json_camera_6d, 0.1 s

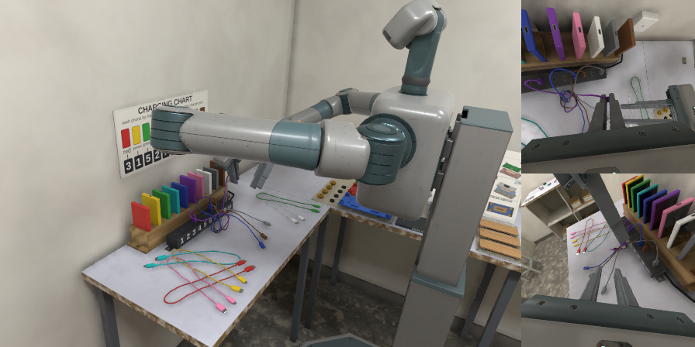R -14 43 1323, -41 86 -30, -55 3 83, 29. L -96 18 1291, 5 64 77, 50 -68 54, 7. Base. Camera 733, 6 -91 -41
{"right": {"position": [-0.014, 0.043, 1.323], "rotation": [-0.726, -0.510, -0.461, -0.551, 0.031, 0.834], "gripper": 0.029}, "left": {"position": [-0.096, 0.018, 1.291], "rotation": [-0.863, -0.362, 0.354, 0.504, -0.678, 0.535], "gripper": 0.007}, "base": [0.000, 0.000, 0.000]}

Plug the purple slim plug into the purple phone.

{"right": {"position": [-0.009, 0.067, 1.299], "rotation": [-0.888, -0.389, -0.243, -0.289, 0.062, 0.955], "gripper": 0.029}, "left": {"position": [-0.149, -0.005, 1.268], "rotation": [-0.817, -0.520, 0.248, 0.530, -0.510, 0.677], "gripper": 0.000}, "base": [0.000, 0.000, 0.000]}
